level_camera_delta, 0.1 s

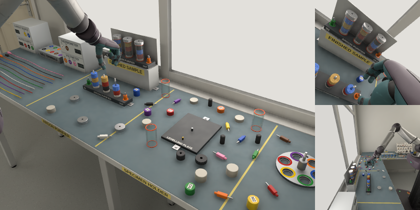R -217 484 1055, 1 100 0, 70 -1 72, 38, tips 15 20 124, 24 74 125, 6 73 125, -10 40 66, -22 39 59. Base. Camera 665, -2 55 84, 100 4 0

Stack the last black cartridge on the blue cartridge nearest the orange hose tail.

R543507440499514501501t500499500i500500500m500500500r500500499l500500500 B500500500
